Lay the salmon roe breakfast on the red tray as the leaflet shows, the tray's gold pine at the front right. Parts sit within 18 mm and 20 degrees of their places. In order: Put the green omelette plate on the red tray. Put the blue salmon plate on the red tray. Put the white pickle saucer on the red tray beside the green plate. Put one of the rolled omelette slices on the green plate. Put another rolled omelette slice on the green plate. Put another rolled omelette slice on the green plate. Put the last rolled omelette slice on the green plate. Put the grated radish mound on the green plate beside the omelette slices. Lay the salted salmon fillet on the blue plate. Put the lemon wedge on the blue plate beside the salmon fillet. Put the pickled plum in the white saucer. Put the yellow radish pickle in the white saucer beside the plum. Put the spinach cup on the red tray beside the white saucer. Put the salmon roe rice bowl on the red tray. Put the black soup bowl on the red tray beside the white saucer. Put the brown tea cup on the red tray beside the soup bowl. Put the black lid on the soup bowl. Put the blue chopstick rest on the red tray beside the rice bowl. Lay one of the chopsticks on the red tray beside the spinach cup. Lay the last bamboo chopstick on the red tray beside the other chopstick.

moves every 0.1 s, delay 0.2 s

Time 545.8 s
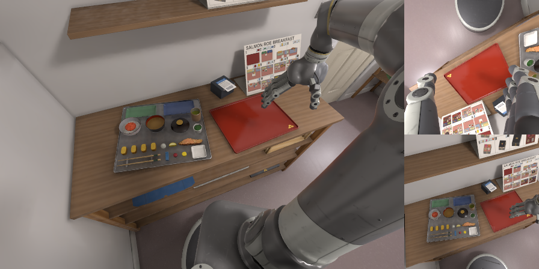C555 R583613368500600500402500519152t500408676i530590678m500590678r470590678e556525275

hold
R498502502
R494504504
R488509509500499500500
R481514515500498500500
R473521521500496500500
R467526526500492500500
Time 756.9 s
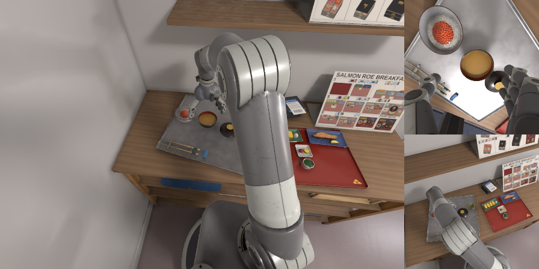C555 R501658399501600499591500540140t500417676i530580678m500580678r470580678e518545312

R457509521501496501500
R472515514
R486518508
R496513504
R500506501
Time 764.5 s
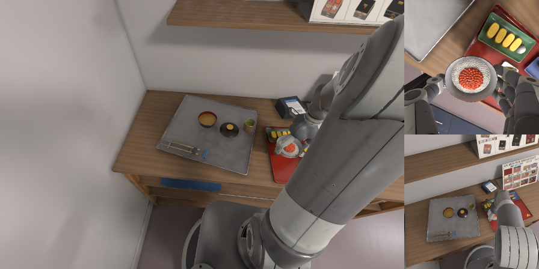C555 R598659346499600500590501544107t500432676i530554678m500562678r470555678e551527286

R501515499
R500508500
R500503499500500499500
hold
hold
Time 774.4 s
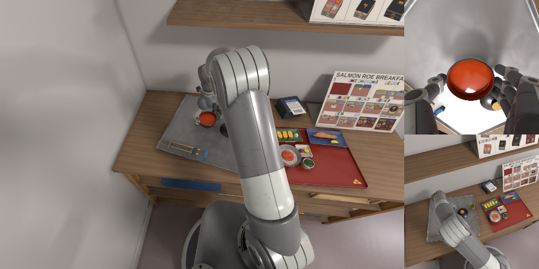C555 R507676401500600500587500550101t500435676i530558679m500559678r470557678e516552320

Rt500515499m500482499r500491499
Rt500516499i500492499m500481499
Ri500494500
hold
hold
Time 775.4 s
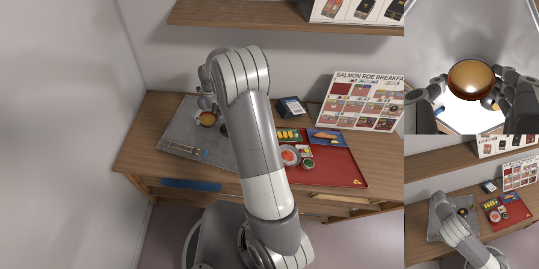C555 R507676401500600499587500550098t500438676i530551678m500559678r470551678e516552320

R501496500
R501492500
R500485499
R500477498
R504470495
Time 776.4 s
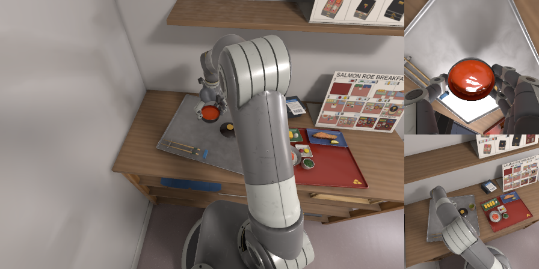C555 R511659396500600500587500550098t500438676i530551678m500559678r470551678e521542310

R531496463
R533498465
R536500468499501500500
R539500471
R542499475
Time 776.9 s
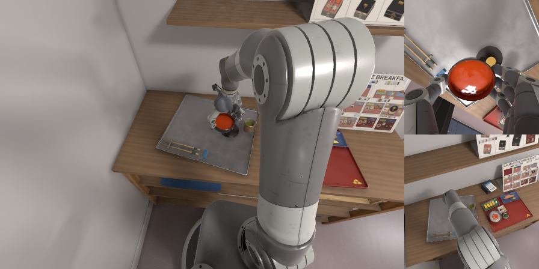C555 R527654376500600501587500549098t500438676i530551678m500559678r470551678e530531293

R543499478499501499500
R544499481
R545500484
R546499486
R547499488500501500500
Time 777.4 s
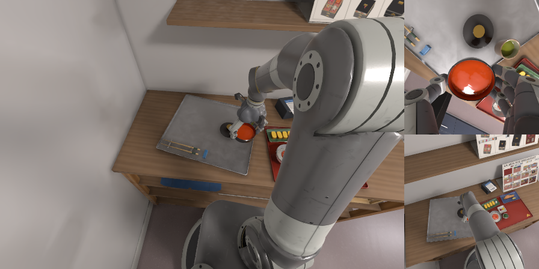C555 R550654363500600500588500548098t500438676i530551678m500559678r470551678e538526284

R547499489
R548500490
R547500491499501499500
R547499491
R547499491500501500500e508504510
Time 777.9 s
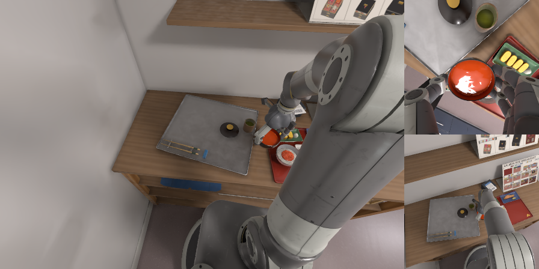C555 R577654356499600500588500547098t500438676i530551678m500559678r470551678e544526283

R548499491
R548499491500501499500
R548500490
R547500490
R547499491
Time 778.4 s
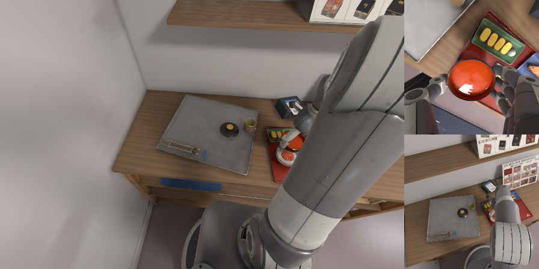C555 R603654351499600500589501546098t500438676i530551678m500559678r470551678e551528289

R548499491500501500500
R548500491
R547501491501501499500
R546504490
R544509491
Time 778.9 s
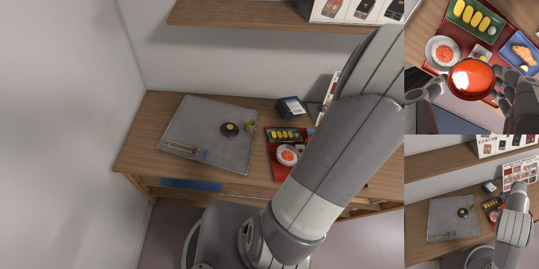C555 R630654345499600499589501545098t500438676i530551678m500559678r470551678e561534297

R540514492
R529519494500501499500
R518522496
R508520499
R502516500
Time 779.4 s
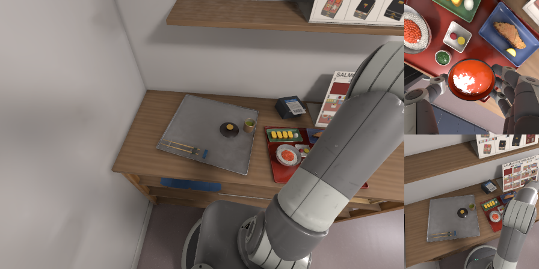C555 R652661341499600500590501544098t500438676i530551678m500559678r470551678e575542304

R499509499
R499504499
hold
hold
hold
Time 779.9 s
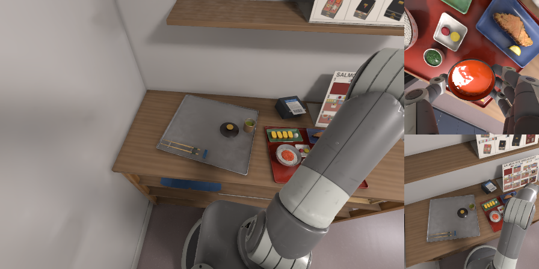C555 R654669340500600500590500544098t500438676i530551678m500559678r470551678e579545307

hold
hold
hold
hold
hold
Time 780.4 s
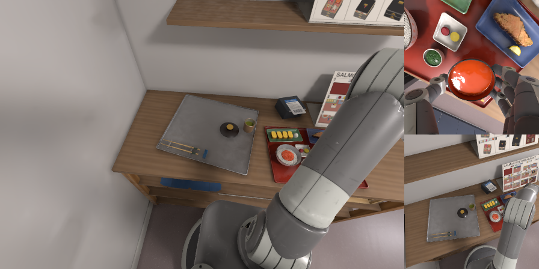C555 R654669340500600500590500544098t500438676i530551678m500559678r470551678e579545307

hold
hold
hold
R500504500
R499510500
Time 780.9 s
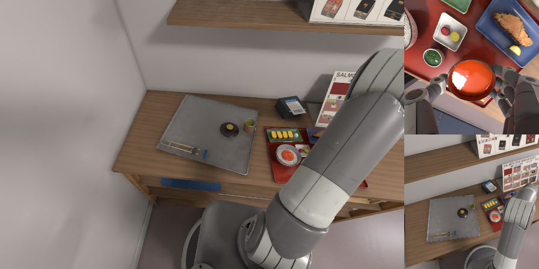C555 R654669340500600500590500544098t500438676i530551678m500559678r470551678e579545307

R499512500
R499511500
R499508500
R500504500
hold
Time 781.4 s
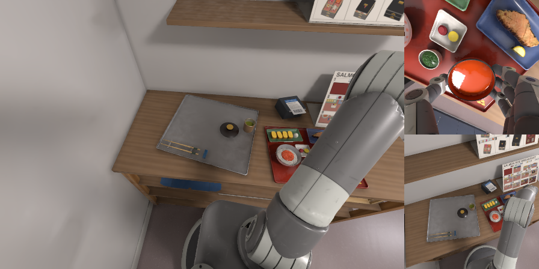C555 R654674340500600500590500544098t500438676i530551678m500559678r470551678e580547308

hold
hold
hold
hold
hold
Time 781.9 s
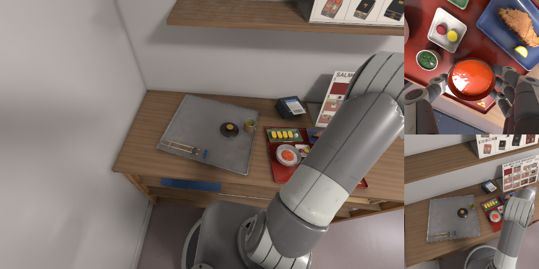C555 R654675340500600500590500544098t500438676i530551678m500559678r470551678e581548309

hold
R499500500t500513500i500496500m500486500r500495500
Rt500505500i500498500m500494500r500498500
R500499500t500499500i500501500m500501500r500501500
Rt500498500i500502500m500502500r500502500
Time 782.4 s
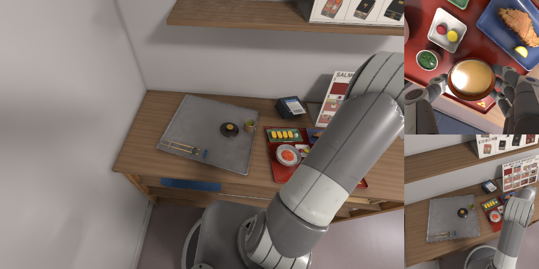C555 R654675340500600500590500544098t500438676i530551678m500559678r470551678e581548309

Rt500497500i500504500m500503500r500504500
Rt500496500i500504500m500504500r500504500
Rt500492500i500513500m500508500r500513500
Rt500494500m500505500
Rt500498500m500502500
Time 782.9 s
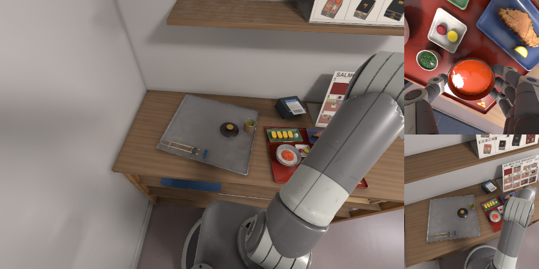C555 R654675340500600500590500544105t500434676i530555678m500562678r470555678e581548309

Rt500501500
hold
hold
hold
hold
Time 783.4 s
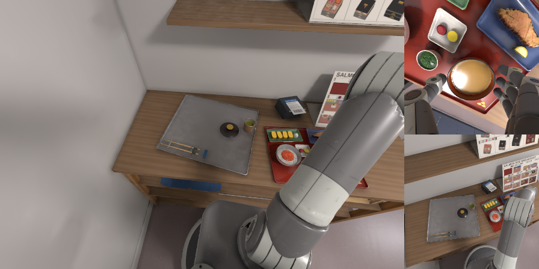C555 R654675340500600500590500544113t500431676i530566678m500567678r470566678e581548309

hold
hold
hold
hold
hold
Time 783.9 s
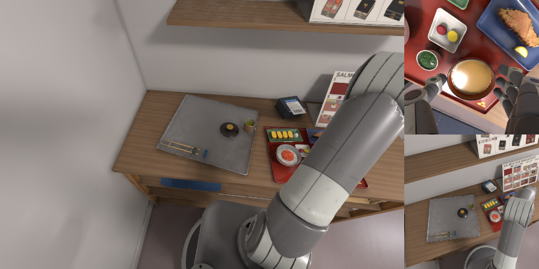C555 R654675340500600500590500544113t500431676i530566678m500567678r470566678e581548309

hold
hold
hold
R500499500
R500495500
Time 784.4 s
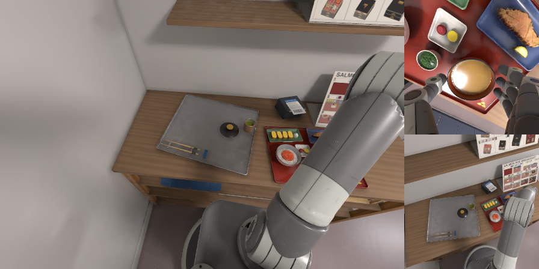C555 R654675340500600500590500544113t500431676i530566678m500567678r470566678e581548309

R500491500
R499485500
R500481500
R500485500
R500493500
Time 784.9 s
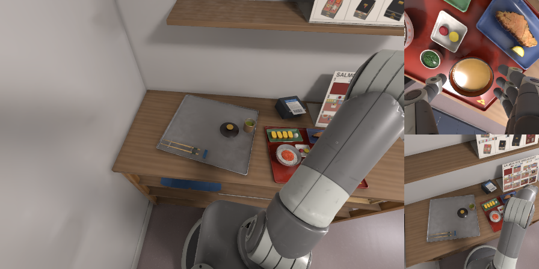C555 R654671340500600500590500544113t500431676i530566678m500567678r470566678e579546307

R501498500
hold
hold
hold
hold
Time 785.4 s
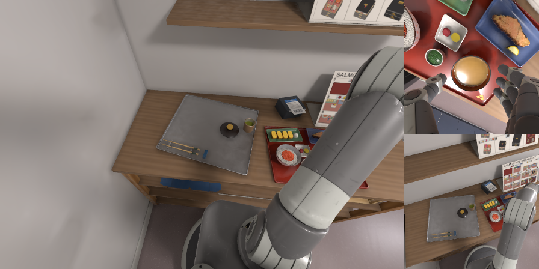C555 R654667340500600500590500544113t500431676i530566678m500567678r470566678e578544306

hold
R499500500
hold
hold
hold
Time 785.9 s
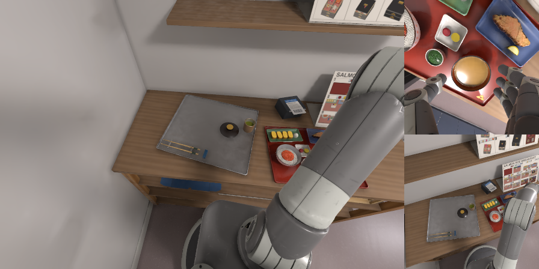C555 R654667340500600500590500544113t500431676i530566678m500567678r470566678e578544306

R500495500t500509500i500493500m500492500r500492500
R498490501t500513500i500489500m500487500r500488500
R488487507i500488500m500487500r500488500
R476487514i500490500m500494500r500495500
R462491521500499500500t500504500i500495500m500495500r500495500
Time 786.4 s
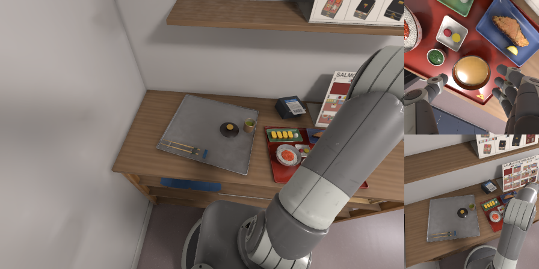C555 R654665340500600500590500544100t500437676i530561678m500560678r470560678e577543305

R453496526500498500500t500504500i500497500
R449500529499498501500t500498500i500498500m500496500
R447500530499498501500t500499500i500499500m500499500
R446500530t500502500i500499500m500499500r500499500
R446500529500498500500t500509499i500496500m500496500r500496500
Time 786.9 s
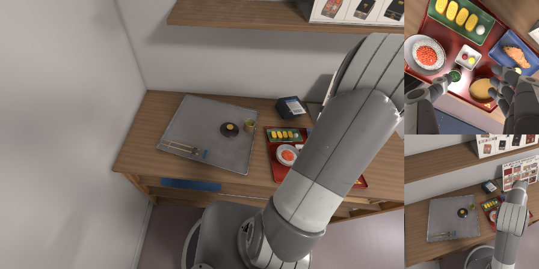C555 R633661353500600500589500545084t500444676i530552678m500552678r470552678e565538304

R446500530t500501500i500499500m500499500r500499500e475498505
R447500530500498501500t500506500i500497500m500497500r500497500e475500506
R446500530t500499500i500502500m500502500r500502500e478501505
R446500530500498500500
R447500530500498500500r500502500
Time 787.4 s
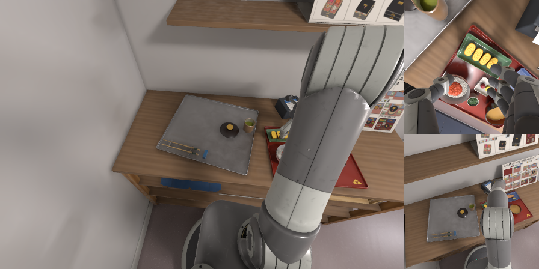C555 R603661369500600500587500548078t500447676i530549678m500549678r470549678e551537306

R447500530
R452501527500499501500
R458501524
R469506517501499500500
R480510511
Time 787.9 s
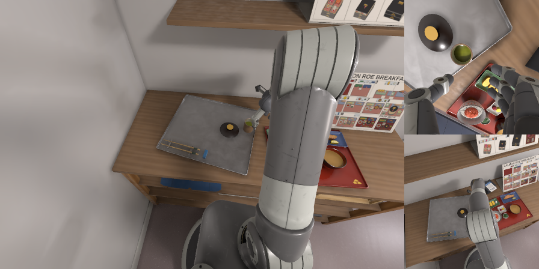C555 R573661386500600499586500551080t500447676i530551678m500551678r470551678e539539310

R491508505
R498505501
hold
hold
hold
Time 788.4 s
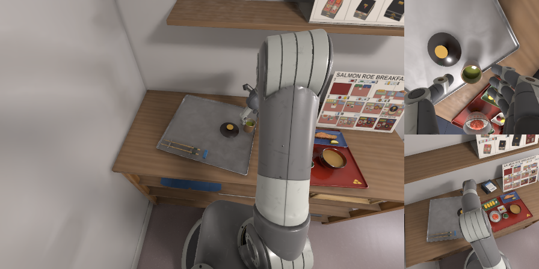C555 R563665391500600500586500551080t500447676i530551678m500551678r470551678e535542313

R501504500
R501509500
R501514500
R501517500
R500516500
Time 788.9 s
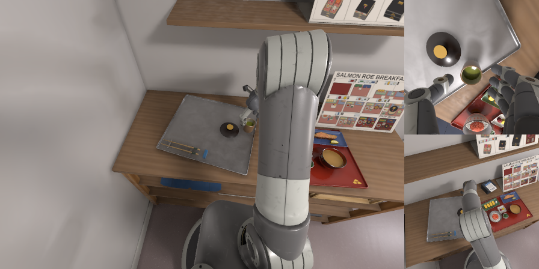C555 R564667392500600500586500551080t500447676i530551678m500551678r470551678e536543314

R500513500
R500508500
R500504500
hold
R500500499
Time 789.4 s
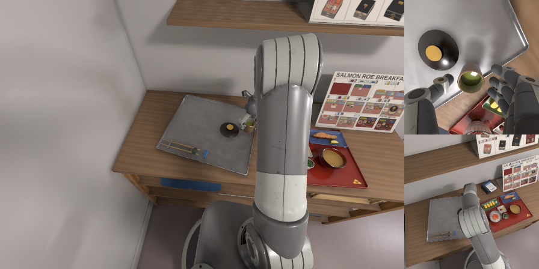C555 R564674392500600500586500551080t500447676i530551678m500551678r470551678e536546318

hold
hold
Rt500504500i500496500m500496500r500496500
Rt500512500i500488500m500488500r500488500
Rt500512500i500488500m500488500r500488500
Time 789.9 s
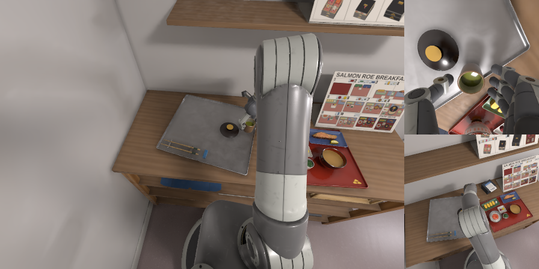C555 R564675391500600500586500551080t500447676i530551678m500551678r470551678e536546318

Rt500512500i500488500m500488500r500488500
Rt500503500i500499500m500499500r500499500
Rt500504500i500498500m500498500r500498500
Rt500507498i500497499m500497499r500497499
Rt500512497i500494499m500494499r500494499
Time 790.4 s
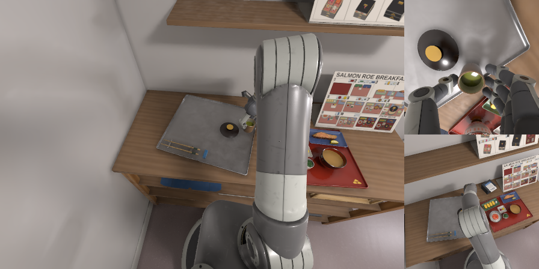C555 R564675391500600500586500551056t500459676i530538678m500538678r470538678e536546318

hold
Rt500510498i500494499m500491499r500495499
Rm500489499r500496500
Rt500509499
Ri500498500m500487498r500497500
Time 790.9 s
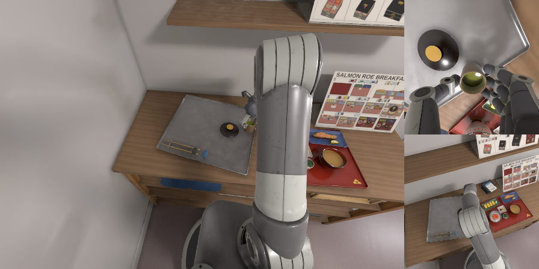C555 R564675391500600500586500551053t500464675i530533677m500540678r470533677e536546318

Ri500498500
Rt500510498i500498500m500486498r500498500
Ri500498500r500498500
R500497500
R500492500
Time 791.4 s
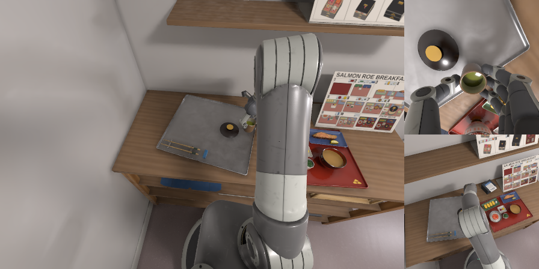C555 R564675391500600500586500551052t500464675i530529677m500540678r470529677e536545318

R500485500t500510498i500498500m500484497
R501478499
R507471495
R514468489
R524472480499499501500t500509498i500499500m500486497
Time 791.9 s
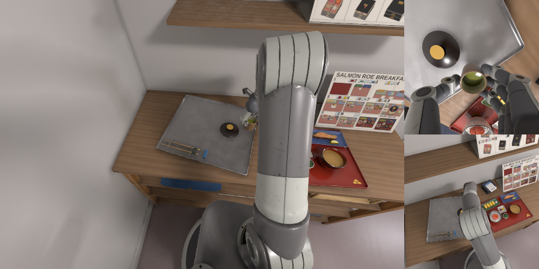C555 R564669391500600500586500551052t500464675i530528677m500540679r470528677e536543315

R532479474499498501500i500500499
R538486471500498500500
R538492470500498500500r500501500
R538496469499498500500
R539498469499498500500
